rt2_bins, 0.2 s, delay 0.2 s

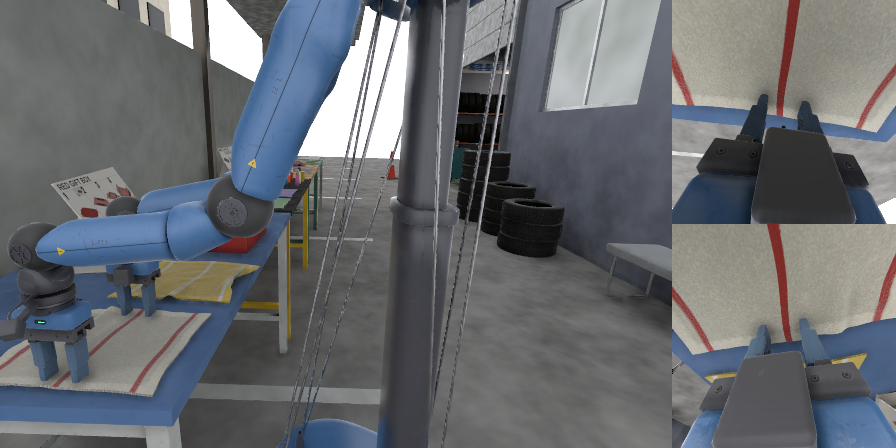R 510 -12 820, 0 0 -100, 100 -8 0, 44. L 527 204 820, 0 0 -100, -100 8 0, 44. Base. Camera 91 740 1232, -4 -97 -26, -100 3 3

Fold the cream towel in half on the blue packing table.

0 128 128 127 128 128 128 136 128 128 127 128 128 128 135 128 128 128
